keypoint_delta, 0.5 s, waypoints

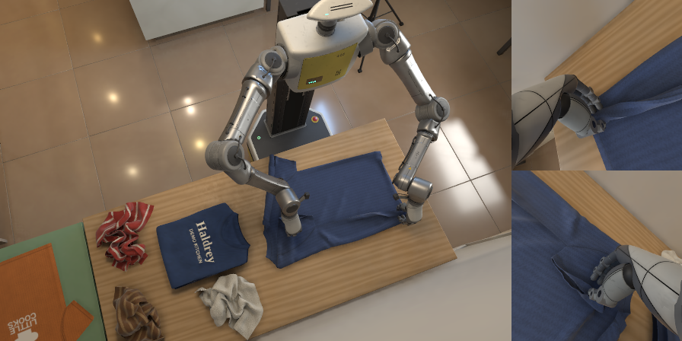R 159 1623 328, -10 95 28, 31 30 -90, 16, tips 16 36 133, 24 69 135, 6 69 135, -11 67 132. L 643 1627 370, -10 95 29, -32 -30 90, 22, tips 15 -31 134, 25 -70 135, 7 -70 135, -11 -70 132. Base. Camera 2459, 0 94 33, 100 0 0

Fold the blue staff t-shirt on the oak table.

R472498582504508485508504473t499495501i500501501m500501501r500503500 L479497563507511475505501481t500500500i500500500m500500500r500501500 B500500500
